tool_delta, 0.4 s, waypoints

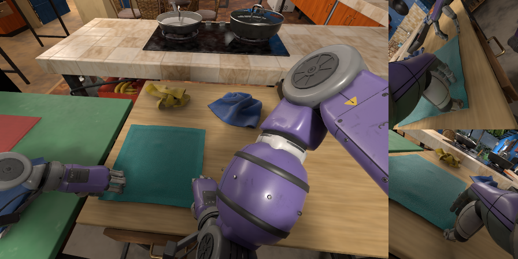R 5 478 165, -15 97 20, 3 -20 98, 41, tips 15 19 124, 21 75 125, 4 75 125, -13 75 121. L -241 482 188, 7 98 16, -98 10 -16, 40, tips 15 -19 124, 21 -74 125, 4 -74 125, -13 -75 122. Base. Head 0 49. Camera 1306, 0 75 66, 100 0 0

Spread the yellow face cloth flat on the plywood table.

R505532459523501499500t500500500i500500500m500501500r500500500 L489498444500500492501t500501500i500500501m500500500r500500500 B500500500 E500500
